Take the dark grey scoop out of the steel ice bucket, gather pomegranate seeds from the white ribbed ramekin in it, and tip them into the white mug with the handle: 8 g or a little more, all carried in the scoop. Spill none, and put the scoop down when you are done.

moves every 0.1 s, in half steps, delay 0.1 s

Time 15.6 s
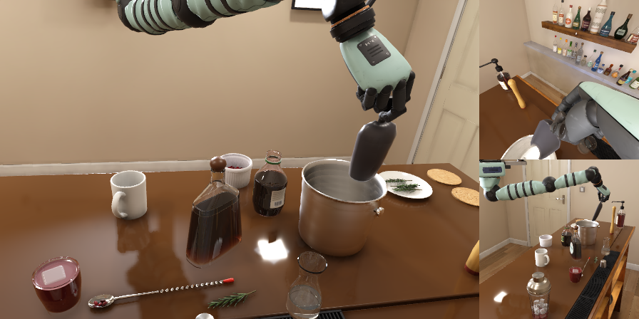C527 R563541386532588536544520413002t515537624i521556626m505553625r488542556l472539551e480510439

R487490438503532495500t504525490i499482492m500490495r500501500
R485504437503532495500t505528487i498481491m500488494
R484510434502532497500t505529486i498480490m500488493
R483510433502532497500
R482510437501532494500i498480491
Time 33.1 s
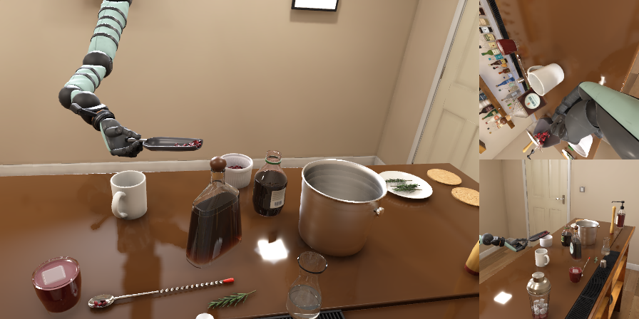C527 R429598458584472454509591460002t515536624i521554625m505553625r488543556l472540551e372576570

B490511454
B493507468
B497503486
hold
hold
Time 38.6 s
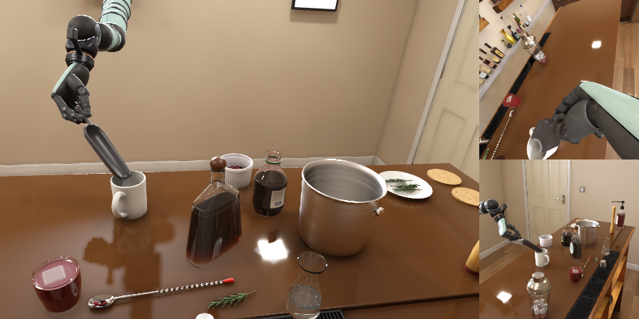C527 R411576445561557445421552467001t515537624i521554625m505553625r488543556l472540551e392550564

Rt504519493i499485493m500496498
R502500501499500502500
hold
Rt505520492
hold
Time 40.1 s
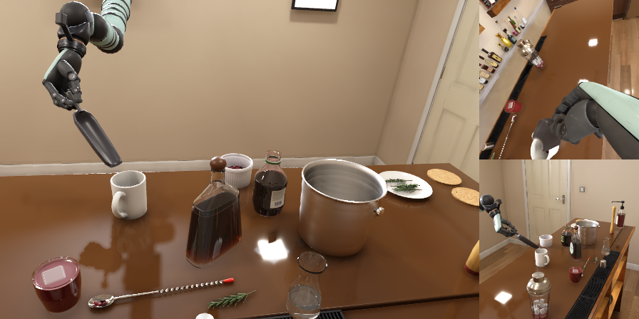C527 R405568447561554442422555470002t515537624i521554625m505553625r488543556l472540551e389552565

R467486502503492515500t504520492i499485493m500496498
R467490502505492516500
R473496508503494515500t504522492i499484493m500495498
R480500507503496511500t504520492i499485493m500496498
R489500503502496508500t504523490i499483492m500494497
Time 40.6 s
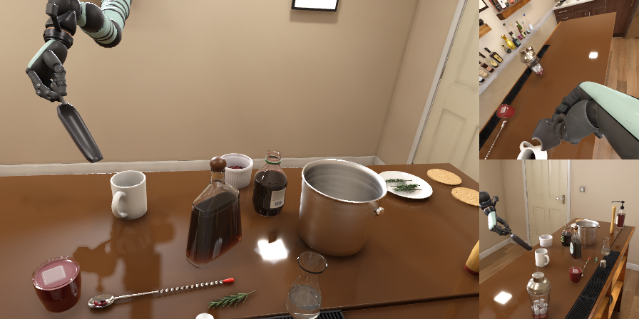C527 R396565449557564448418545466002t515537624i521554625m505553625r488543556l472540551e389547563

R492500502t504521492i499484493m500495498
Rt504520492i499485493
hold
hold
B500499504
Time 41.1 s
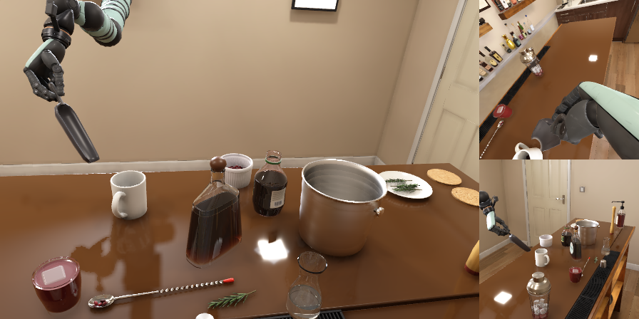C527 R395565450556566449417543465002t515537624i521554625m505554625r488543556l472540551e389546563

B500497514
B501494528
B501491542
B501489554
B501487562
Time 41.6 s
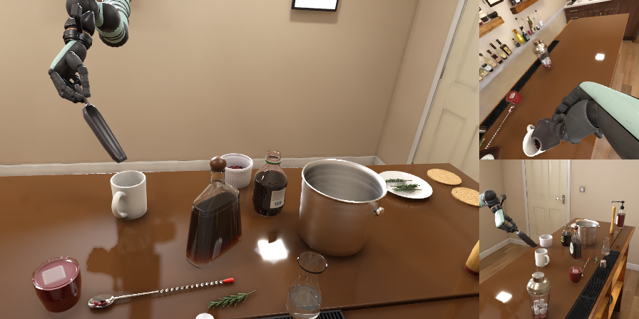C527 R419565451562566457422543455002t515537624i521554625m505554625r488543556l472540551e398546562

B501485567
B502485570
B502486569
B502487564
B501488556
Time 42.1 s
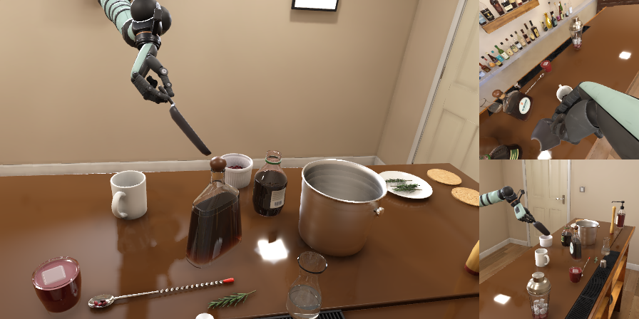C527 R467565462571566474436543436002t515537624i521554625m505554625r488543556l472540551e418546565

B501490546
B500493533
B500496519
hold
hold
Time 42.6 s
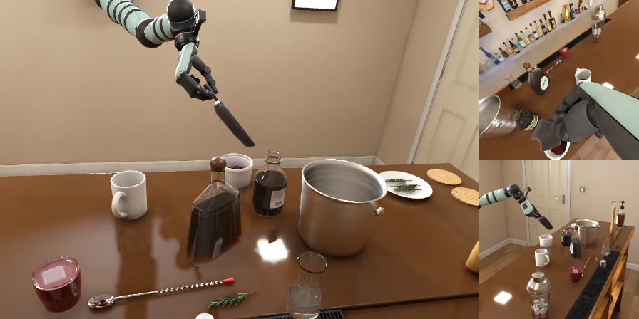C527 R485565471573566482444543429002t515537624i521554625m505554625r488543556l472540551e425546567

R500500500
hold
hold
R495502502499498502500
R491502500499496506500
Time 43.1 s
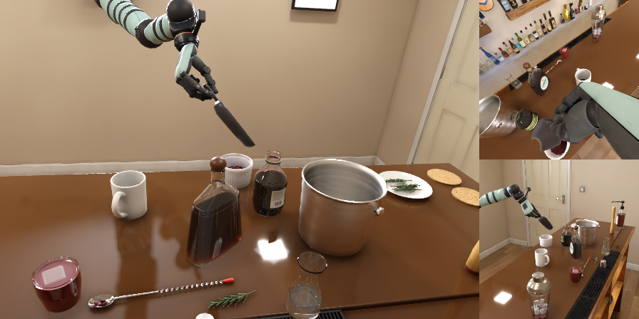C527 R485565471573566482444543429002t515537624i521554625m505554625r488543556l472540551e425546567

R481508501497494510500
R473510503495492513500
R468518505496492516500
R469518503496494516500t505523491i499483493m500493497
R477516503497496514500t506526489i499482492m500492496
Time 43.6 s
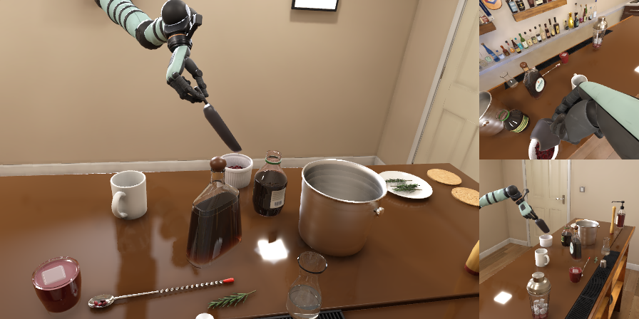C527 R477570472565574484444533424002t515537624i521554625m505553625r488543556l472540551e425548568

R487508502497496510500t506529487i498480490m500490495
R494504499500498504500m500491495
R497502498t505521491i499484492m500494497
R498498499t504520492i499485493m500496498
hold
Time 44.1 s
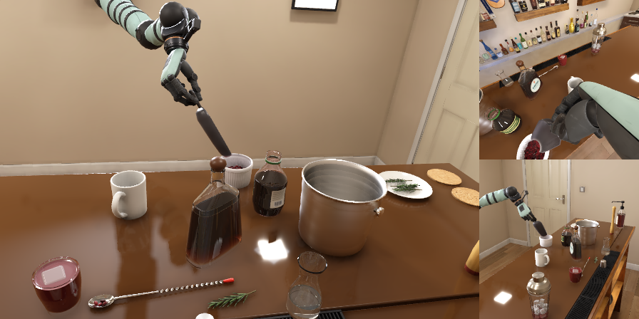C527 R475571472562577485444530423002t515537624i521554625m505553625r488543556l472540551e425547568

R500502500
R503508499503504499500
R504516500505508498500
R510524499510510499500
R511536497513512498500
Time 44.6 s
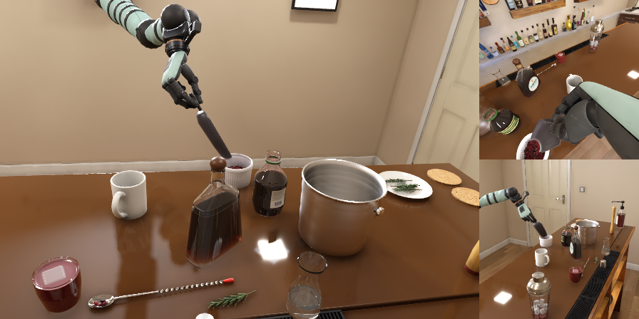C527 R475573472562577485441533426002t515537624i521554625m505553625r488543556l472540551e426547568

R514536499510512499500t504521492m500494497
R515536502507510499500t504520493m500495498
R516532500505506498500t505523491i499484492m500493497
R514528499t504521492i499484493m500494498
R514522499
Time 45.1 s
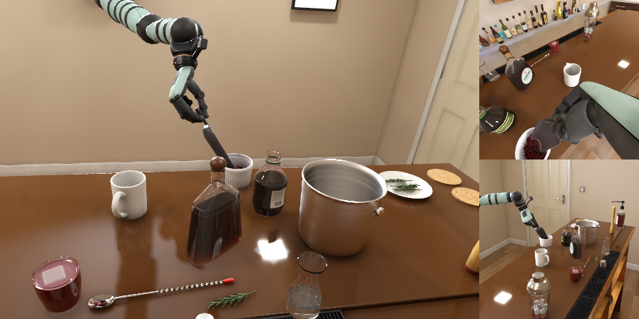C527 R479583471562577486435539434002t515537624i521554625m505553625r488543556l472540551e427542567

R513522501t504520493i499485494m500495498
R512518500
R512516500
R508514498502502497500
R503514502503506495500
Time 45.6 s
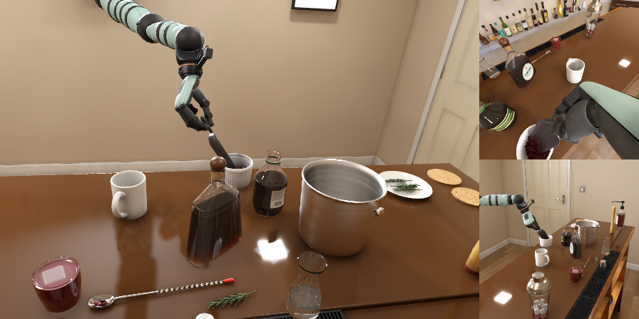C527 R483589471562577486436540435002t515537625i521554625m505553625r488543556l472540551e427542567

R496514503505508491500
R496514500510510487500
R488516500511514485500t504521491i499484493m500494497
R490514501511514485500t504520492i499485493m500495497
R493516501512512486500
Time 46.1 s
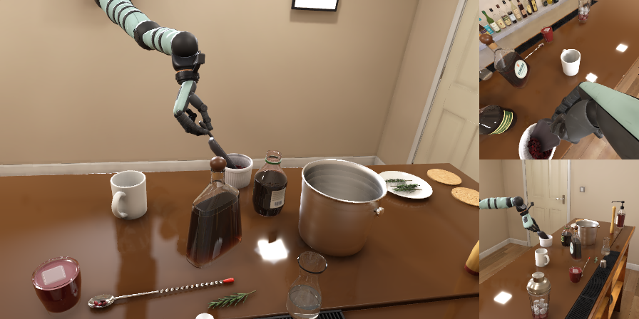C527 R481593472569571484434552446002t515537624i521554625m505553625r488543556l472540551e423550567

R496510500510510487500
R495512504508508491500
R496510503507506492500
Rt504523490i499484492m500494497
Rt504526489i499482492m500493497
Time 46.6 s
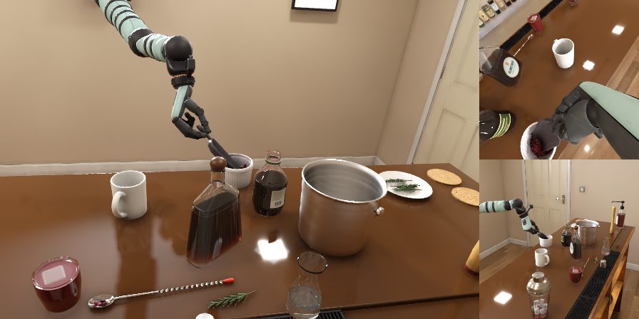C527 R480595472574566483435561455002t516536624i521554625m505553625r488543556l472540551e419554566

Rt504529487i498481491m500492496
R499502502
hold
hold
hold
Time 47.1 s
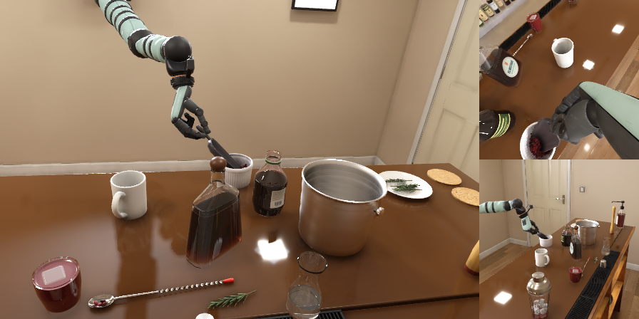C527 R480595472574566484435561454001t516537624i521554625m505553625r488543556l472540551e419555566

hold
hold
hold
hold
hold
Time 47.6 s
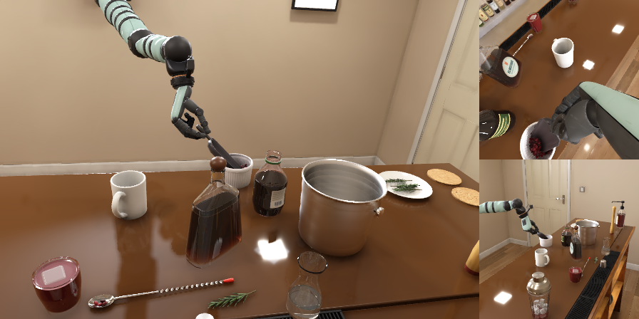C527 R480595472574566484435561454001t516537624i521554625m505553625r488543556l472540551e419555566

hold
hold
hold
R498502499501500498500
R496504503500502496500
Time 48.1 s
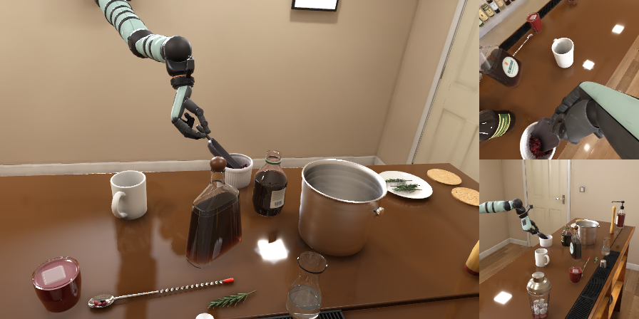C527 R480595472574565484436562455001t516537624i521554625m505553625r488543556l472540551e418555565

R491506500502502492500
R491508500503502490500t503528487i498480490
R488506498503502490500
R490506501503502490500
R486510497504502489500
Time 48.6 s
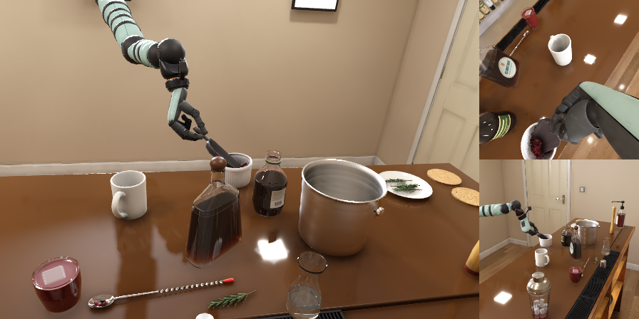C527 R478596472578560483439567458001t515537624i521554625m505553625r488543556l472540551e413560564

R488508498504502489500
R482512499503502486500
R481514501501500482500
R478516502501500482500
R479514500501498482500
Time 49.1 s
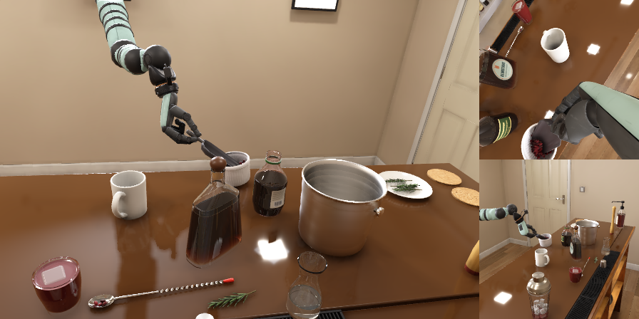C527 R474598472585550483448575460001t515537624i521554625m505553625r488543556l472540551e404564561

R478516499501498482500
R482512499502500485500
R484506500501500489500t503525489i499482491m500493497
R484502500500500491500t503522491i499484492m500494497
R481508496503500486500t503519493i499486494m500495498
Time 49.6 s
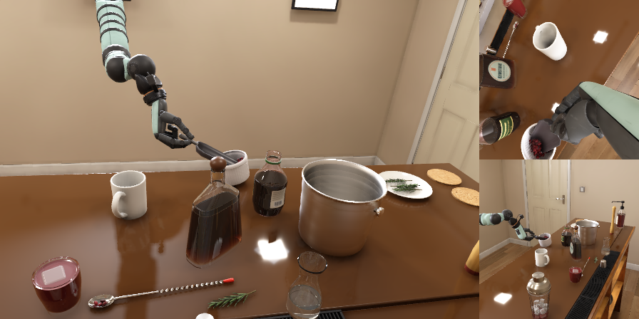C527 R469601472591538483458582461001t514537624i521554625m505553625r488543556l472540551e396568561

R480512495506500481500
R476516498509502475500t504520492i499485493m500493496
R477524503510504469500t504518493i499485493
R479526500511502467500t504522492i499484493m500492496
R484526500511502467500t504525490i499482492m500491496
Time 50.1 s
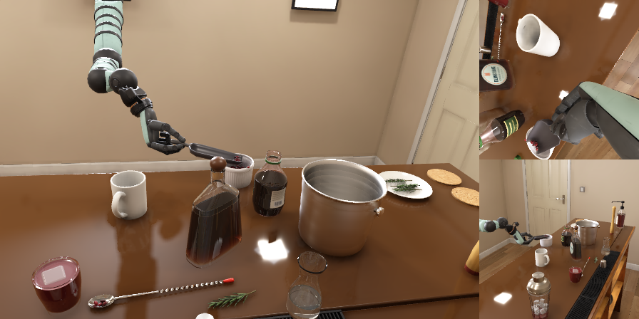C527 R464605472597518483478592468002t514537624i521554625m505554625r488543556l472540551e388572560

R488514500509502471500t505528488i498481491m500489495
R493512505507502474500t505528487
R496498495504500477500t504521492i499485493m500493497
R500494500502500480500t504519493i499486494m500494497
R500488496501500482500
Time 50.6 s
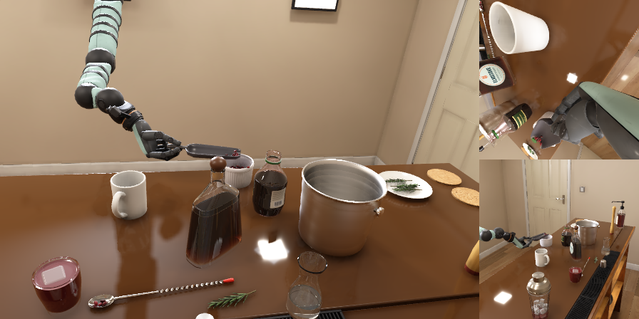C527 R461606472598494482502597475002t514537624i521553625m505554625r488543556l472540551e382572559

R499492502500500484500
R500484496496500486500t505521491i499485493
R502490501498500487500t504520492i499486494
R499486497499500486500
R500488500499500486500
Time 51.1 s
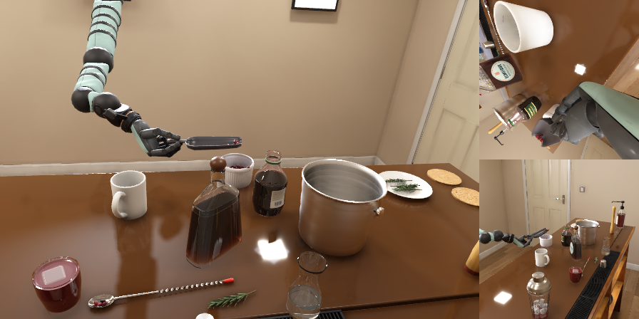C527 R461602471596478482517595473002t514536624i521553625m505554625r488543556l472540551e380571558

R501484498498500487500
R502484501500500488500
R500482500500500488500
R499482502500500488500
R500484500498500487500
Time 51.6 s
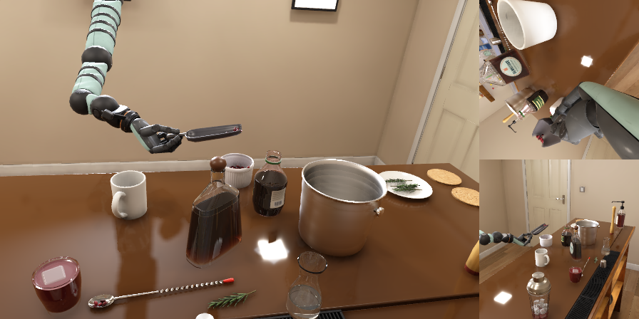C527 R462598471593468483527592472002t514536624i521553625m505554625r488543556l472540551e380570557

R501484498497500489500
R499484497499500493500
R500494500501500494500
R501498503
hold
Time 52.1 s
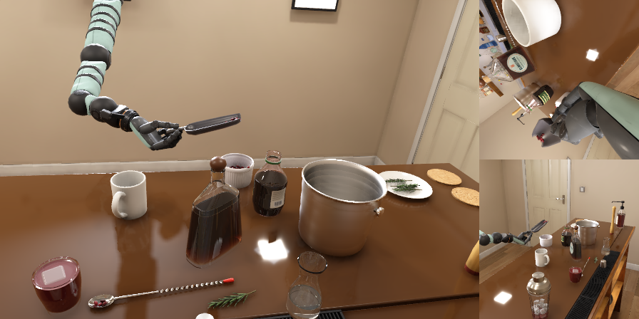C527 R462594471590461483534590472002t514536624i521553625m505554625r488543556l472540551e380568556

hold
hold
hold
hold
Rt505520493
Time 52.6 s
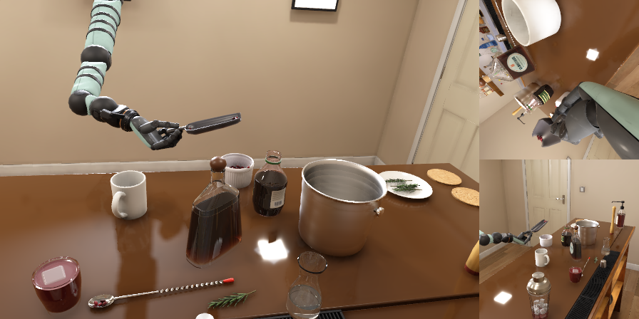C527 R462594471590461483534590472002t514536624i521553625m505554625r488543556l472540551e380569557

hold
hold
hold
hold
hold
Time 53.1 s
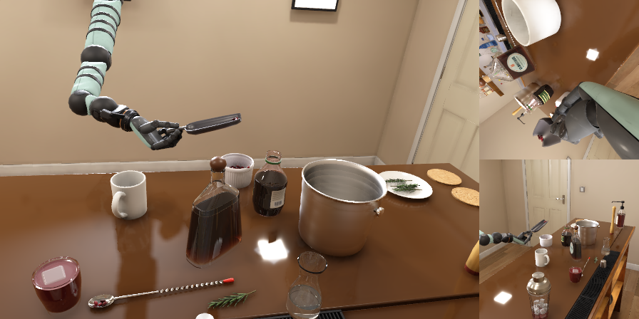C527 R462594471590461483534590472002t515536625i521553625m505554625r488543556l472540551e380569557

hold
hold
R501500498
R499502497499502502500
R497502494499502506500
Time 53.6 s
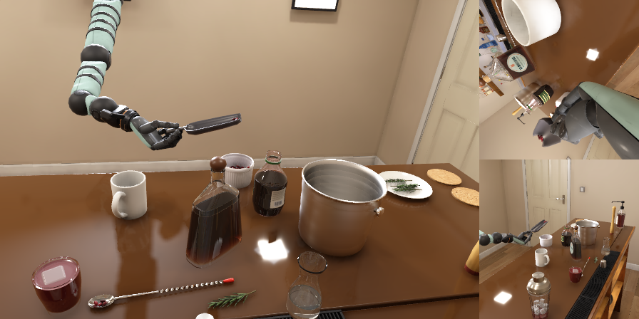C527 R462594471590461483534590471002t515536625i521553625m505554625r488543556l472540551e380568557

R493508492500504509500
R491506483500506509500t505522491i499486493m500493497
R493512484501506507500t505520492i499486494m500494497
R491504483501508507500
R490506485502508505500
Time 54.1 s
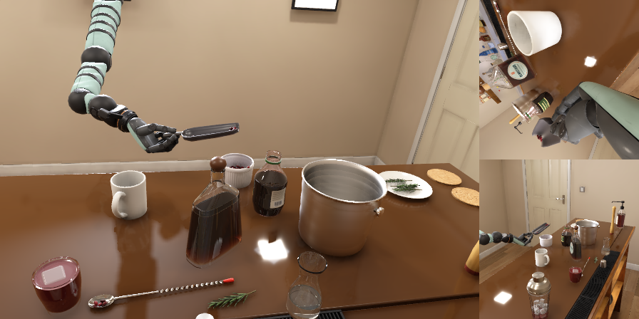C527 R460596467592468478525592470002t515536624i521553625m505553625r488543556l472540551e379570557

R492508486501506503500
R493504484499504502500
R495502493499504502500
hold
hold
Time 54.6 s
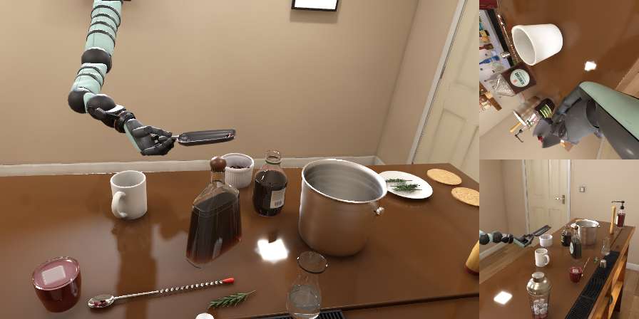C527 R458598464592471474521593469002t515536624i521554625m505553625r488543556l472540551e379571558

hold
hold
B500500499
B502503491
B506508476
B510513460
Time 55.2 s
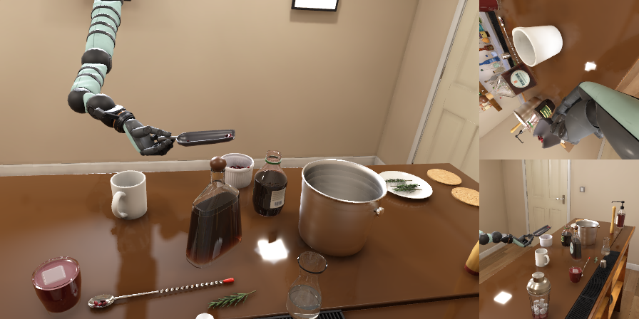C527 R456598464592470473521593468002t515536624i521554625m505553625r488543556l472540551e379572559

B513516446
Rt503520493 B515518438
R500500500 B517520435
B516520436
B514518442
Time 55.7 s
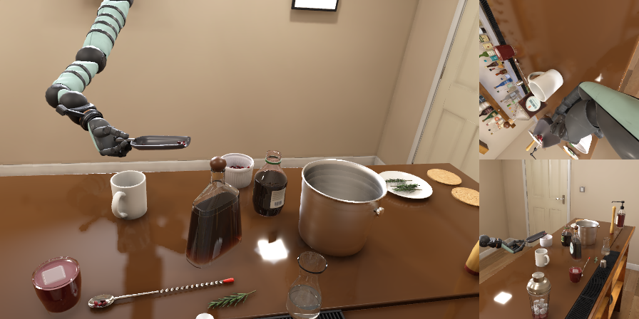C527 R427598457584471455514593465002t515536625i521553625m505553625r488543556l472540551e371572566

B512514452
B508510466
B504505483
hold
hold
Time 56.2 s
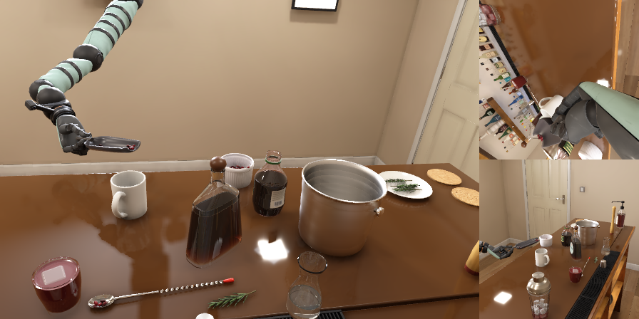C527 R404598456576471442508593463002t515536625i521553625m505553625r488543556l472540551e366572572

hold
hold
hold
R498500499500502500500
R494502494
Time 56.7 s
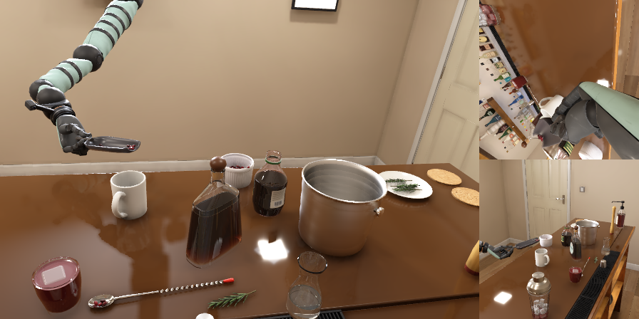C527 R404598456576471442508593463002t515536625i521553625m505553625r488543556l472540551e366572572

R492504493502504501500
R488504493502508501500
R487510495502508501500
R485504489501508503500
R489502491501506503500
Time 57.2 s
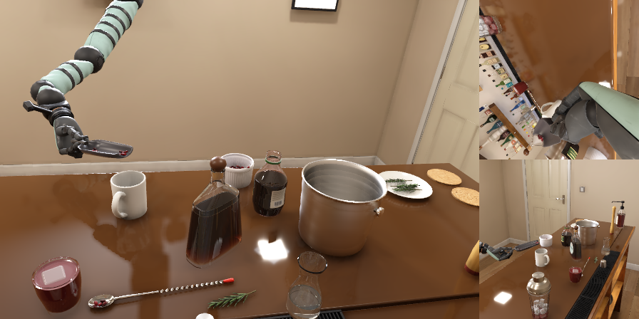C527 R401599454573472437505593464002t515536625i521553625m505553625r488543556l472540551e366574573

R493504496
R497500498500502500500
hold
R502502501
hold
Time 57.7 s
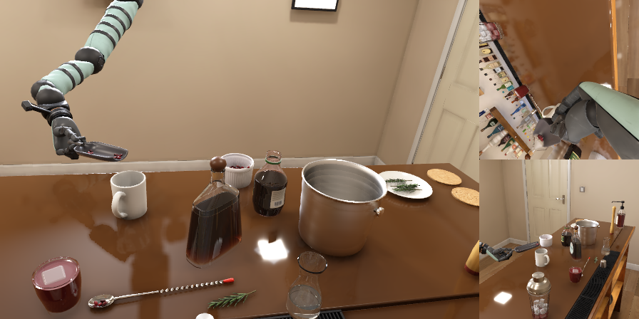C527 R400600453571473435503593465002t515536625i521553625m505553625r488543556l472540551e366574574

hold
hold
hold
hold
R499496502503500504500
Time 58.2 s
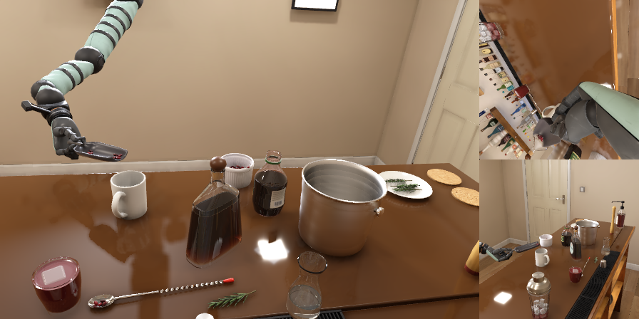C527 R400600453571473435503593464002t515536625i521553625m505553625r488543556l472540551e366574574

R499494502504500509500
R498490499507498516500
R498484499509498521500
R499480497508498523500t505522491
R503486499508498523500t504521492i499487494m500495498
